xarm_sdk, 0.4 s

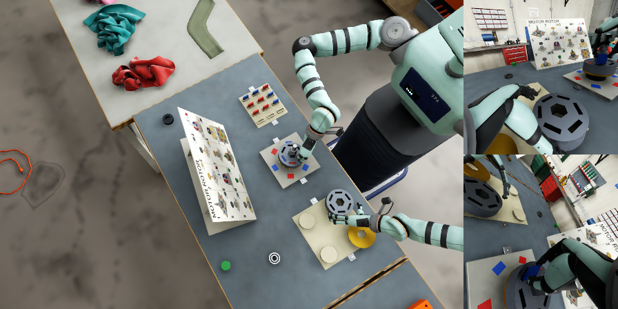R 535 -63 109, 6 -11 -99, 87 49 0, 12, tips 13 21 104, 13 55 105, 6 37 53. L 499 179 48, -11 -63 -77, -98 17 0, 81, tips 13 19 99, 18 -98 99, 3 -98 100. Base. Camera 930 186 1279, -14 -31 -94, -86 50 -4
right.set_servo_cartesian([534.9, -62.8, 109.5, 180.0, 7.1, 119.4])
right.set_gripper_position(129)
right.move_thumb(12.8, 21.4, 104.2)
right.move_index(13.0, 55.0, 105.3)
right.move_middle(5.7, 37.4, 52.8)
left.set_servo_cartesian([498.8, 178.9, 47.7, -179.9, -39.9, -100.0])
left.set_gripper_position(850)
left.move_thumb(12.7, 19.2, 98.9)
left.move_index(17.8, -97.6, 99.4)
left.move_middle(3.5, -98.3, 100.3)
base.move(0.0, 0.0, 0.0)

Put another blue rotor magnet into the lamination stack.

right.set_servo_cartesian([535.2, -63.2, 92.4, 179.8, 7.4, 118.9])
right.set_gripper_position(0)
right.move_thumb(13.6, 32.5, 101.5)
right.move_index(13.9, 43.9, 102.3)
right.move_middle(5.8, 37.5, 52.8)
left.set_servo_cartesian([498.8, 179.0, 47.6, -179.9, -39.9, -100.0])
left.move_thumb(12.7, 19.6, 98.3)
left.move_index(17.8, -97.7, 98.8)
left.move_middle(3.4, -98.2, 100.4)
base.move(0.1, -0.1, 0.0)
